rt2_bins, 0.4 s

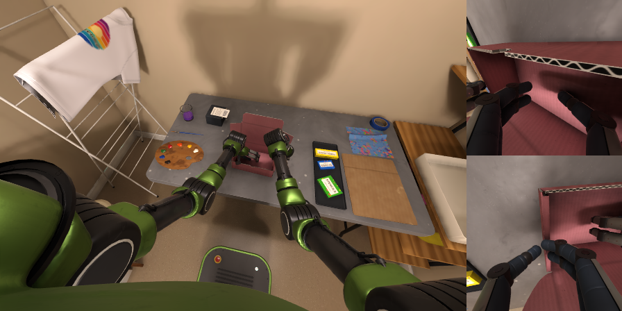R 656 -115 850, 27 7 -96, 4 100 8, 4, tips 0 -13 146, 12 4 142, -12 12 146. L 658 16 796, 15 -64 -75, 22 76 -61, 40, tips 0 30 145, 12 -27 146, -12 -28 146. Base. Camera 96 14 1650, 55 12 -83, 21 -98 0

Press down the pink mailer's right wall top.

0 128 127 127 128 128 128 219 128 128 128 128 136 130 128 128 128 128 128 128 128 128 128 125 128 127 129 128 128 128 128 128 128 128 128 128
